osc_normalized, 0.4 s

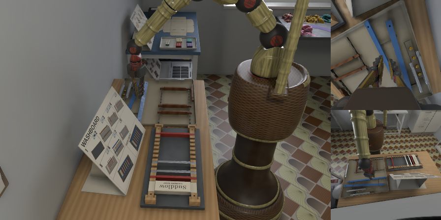R 694 151 106, -1 1 -100, 99 -15 -1, 17. Base. Camera 154 1376 950, 24 -77 -59, -96 -29 -1

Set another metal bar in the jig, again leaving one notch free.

[0.468, -0.584, -0.004, -0.003, 0.000, 0.407, 0.75, 0.000, 0.000, 0.000]
